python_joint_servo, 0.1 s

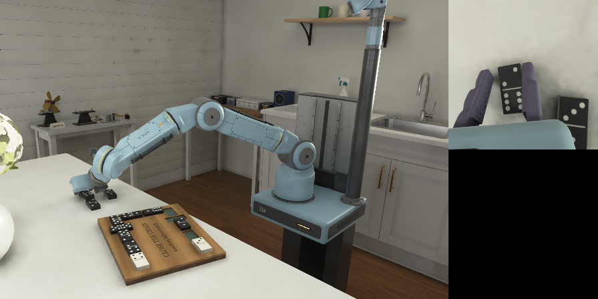R joints 20 61 1 58 139 -67 121, 698 -371 24, 1 -76 -65, -100 -1 -1, 37. Torso joints 517. Base. Camera 1201 719 488, -69 -67 -27, -70 72 3
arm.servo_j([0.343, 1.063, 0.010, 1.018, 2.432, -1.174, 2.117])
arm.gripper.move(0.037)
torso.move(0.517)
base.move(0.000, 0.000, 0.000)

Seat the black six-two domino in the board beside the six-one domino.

arm.servo_j([0.342, 1.068, 0.009, 1.015, 2.431, -1.173, 2.119])
arm.gripper.move(0.025)
